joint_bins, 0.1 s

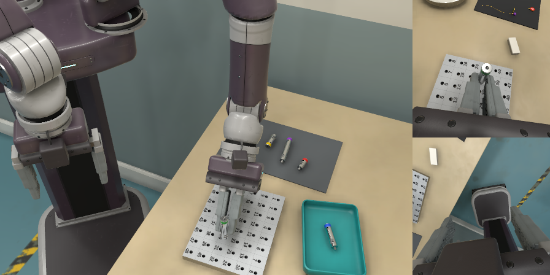R joints -35 23 30 82 0 44 35, 410 53 208, 0 0 -100, 0 -100 0, 94. L joints 33 60 7 111 113 41 0, 471 298 63, 57 -35 -75, -55 -83 -2, 12. Torso joints 770. Camera 892 140 722, -69 20 -70, 29 96 -1

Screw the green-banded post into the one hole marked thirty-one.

128 128 128 128 128 128 128 255 128 131 129 126 129 130 127 0 128
